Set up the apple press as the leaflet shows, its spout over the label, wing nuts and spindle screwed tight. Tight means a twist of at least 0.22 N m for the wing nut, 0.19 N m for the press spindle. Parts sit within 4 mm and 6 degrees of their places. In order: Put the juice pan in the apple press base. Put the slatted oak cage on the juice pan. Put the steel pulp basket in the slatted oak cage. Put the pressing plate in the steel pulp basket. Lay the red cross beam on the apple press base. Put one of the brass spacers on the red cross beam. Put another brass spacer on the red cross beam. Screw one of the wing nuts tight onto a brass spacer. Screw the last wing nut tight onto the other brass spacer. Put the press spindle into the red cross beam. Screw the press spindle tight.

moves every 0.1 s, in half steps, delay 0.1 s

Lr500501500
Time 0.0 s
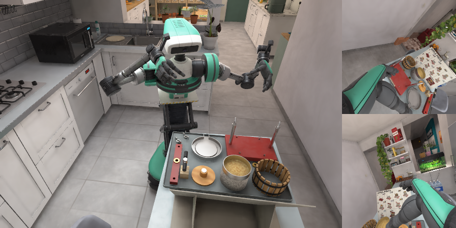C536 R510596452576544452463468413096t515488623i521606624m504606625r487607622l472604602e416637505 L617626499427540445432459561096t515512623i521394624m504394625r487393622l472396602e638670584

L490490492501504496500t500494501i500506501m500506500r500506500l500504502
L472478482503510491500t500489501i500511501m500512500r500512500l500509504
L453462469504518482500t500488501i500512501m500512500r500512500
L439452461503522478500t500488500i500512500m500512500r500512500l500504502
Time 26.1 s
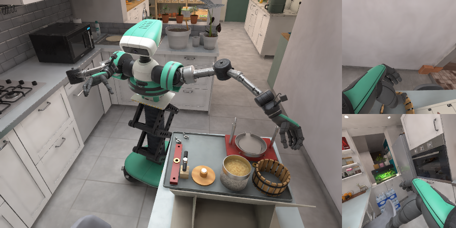C536 R414625469534544417419468450096t515488623i521606624m504606625r487607622l472604602e347646554 L626656398487564424401486505033t515477624i521429625m504429625r487429622l472427609e574622515

L515586480500514500500
L513576485498510499500
L510560491500506500500
L506542496
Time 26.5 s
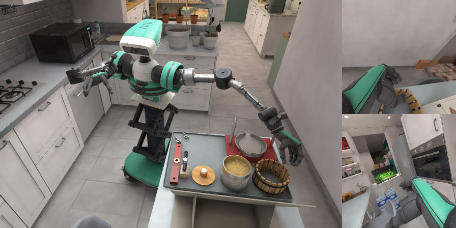C536 R414625468534544417419468450096t515488623i521606624m504606625r487607622l472604602e347646554 L628672394481563425402486513033t515477624i521429625m504429625r487429622l472427609e575631510

L503520499
L500506500
hold
hold
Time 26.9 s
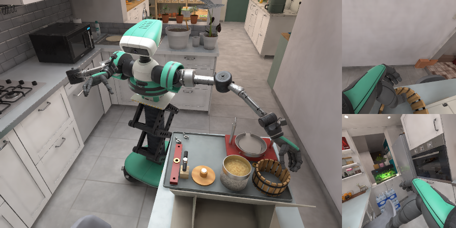C536 R414625469534544417419468450096t515488623i521606624m504606625r487607622l472604602e347646554 L629675394481564425402486513033t515477624i521429625m504429625r487429622l472427609e574632509

L504512501501502498500
L505526504
L503534503
L502534501
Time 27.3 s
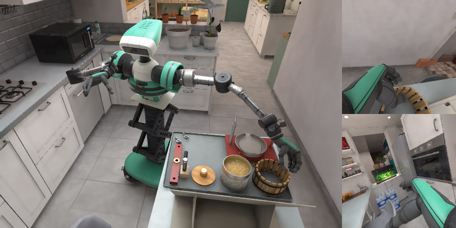C536 R414625469534544417419468450096t515488623i521606624m504606625r487607622l472604602e347646554 L629680394481564426402487514033t515477624i521429625m504429625r487429622l472427609e574634508

L502532501
L499526502
L499514502
hold
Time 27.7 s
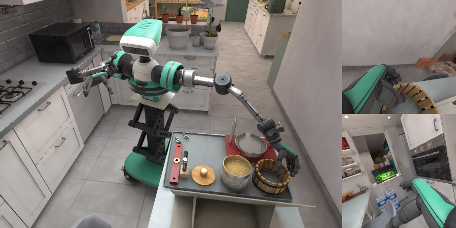C536 R414625468534544417419468450096t515488623i521606624m504606625r487607622l472604602e347646554 L629685394481564425402487514033t515477624i521429625m504429625r487429622l472427609e574635507

L500500500
L500500500
Lt500497500i500502500m500503500r500503500l500503500
Lt500495500i500504500m500505500r500505500l500505500
Lt500495500m500505500r500505500l500505500
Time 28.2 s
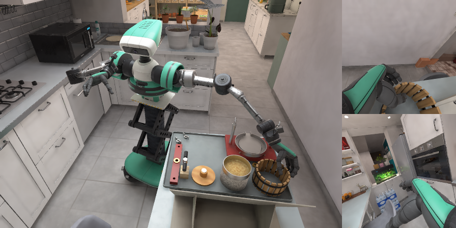C536 R414625469534544417419468450096t515488623i521606624m504606625r487607622l472604602e347646554 L629685394481564426402487514030t515476624i521430625m504431625r487430622l472428609e574635507

Lt500496500i500504500m500505500r500505500l501506500
Lt500496500i500504500m500505500r500505500l501506500
Lt500496500i500504500m500505500r500505500l500506500
Lt500496500i500504500m500505500r500505500l500505500
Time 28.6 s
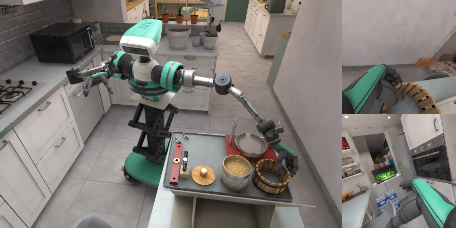C536 R414625469534544417419468450096t515488623i521606624m504606625r487607622l472604602e347646554 L629685394481564426402487514017t515469624i521436625m504438625r487438622l473437609e574635507

Lt500496500i500504500m500505500r500505500l500506500
Lt500496500i500504500m500505500r500505500l500506500
Lt500496500i500504500m500500499r500505500l500506500
Lt500496500i500504500r500506500l500505500
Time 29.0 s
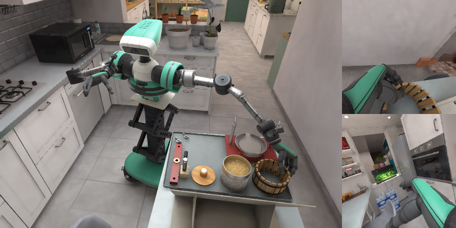C536 R414625469534544417419468450096t515488623i521606624m504606625r487607622l472604602e347646554 L630685395481564426402487514009t515465624i521441625m503443626r487443622l472444610e574635507

Lt499500500i500504500r500505500
Lt500499500i501500500r500502499l500499500
Lt501486495i500505498m501503499r501502499
L500500500498500499500t503474489i499511495m501507498r501502499
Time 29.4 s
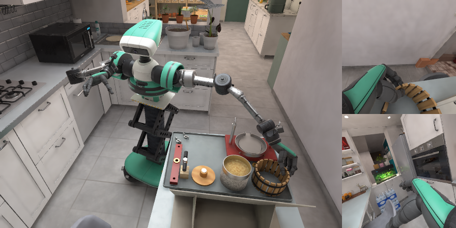C536 R414625469534544417419468450096t515488623i521606624m504606625r487607622l472604602e347646554 L629685394481564426402487514008t515465625i521443625m504441625r487446622l472446610e574635507

Lt504467484i499516493m501509497r501506497
Lt503470485i499516493m500507497r501508497
Lt503470485i499516493r501507497
hold
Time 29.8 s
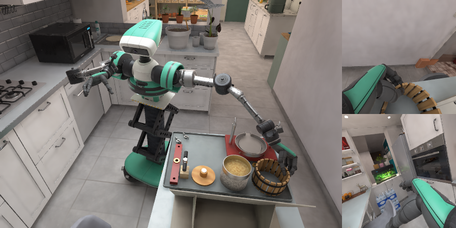C536 R414625469534544417419468450096t515488623i521606624m504606625r487607622l472604602e347646554 L630685394481564425402488514003t516462624i521444625m504444624r487445622l472445610e574635507

hold
L498472499
L498440499500496500500
L499408502499490502500
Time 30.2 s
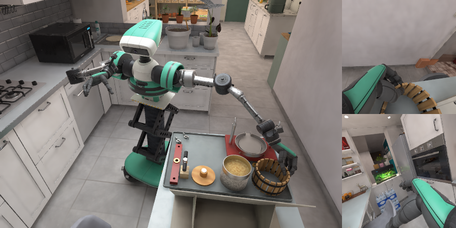C536 R415626468534544417419468450096t515488623i521606624m504606625r487607622l472604602e347646554 L630682394482564425402488514003t515462624i521444625m504444624r487445622l472445610e574633508

L497394503501488503500
L497384503499486502500
L497384501499484502500
L498386499499484502500e491482489
